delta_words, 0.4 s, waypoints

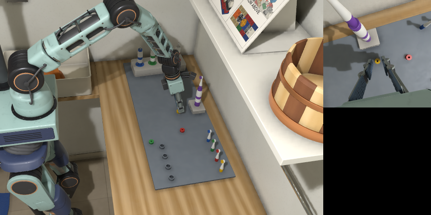R 149 1079 1146, 25 97 6, 22 0 -98, 32. Base. Camera 1132, 4 69 72, 100 -6 0

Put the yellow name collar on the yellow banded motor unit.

R left 1 down 17 away 1 B500500500
